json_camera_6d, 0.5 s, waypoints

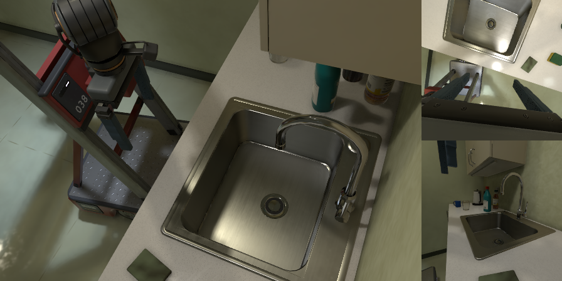R -161 -47 835, 13 56 82, -25 82 -51, 128. Camera 1743, -13 -56 -82
{"arm": {"position": [-0.161, -0.047, 0.835], "rotation": [0.959, 0.136, -0.248, -0.249, 0.821, -0.514], "gripper": 0.128}}

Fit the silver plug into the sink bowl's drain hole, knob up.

{"arm": {"position": [-0.133, -0.046, 0.845], "rotation": [0.952, 0.112, -0.284, -0.250, 0.821, -0.514], "gripper": 0.120}}
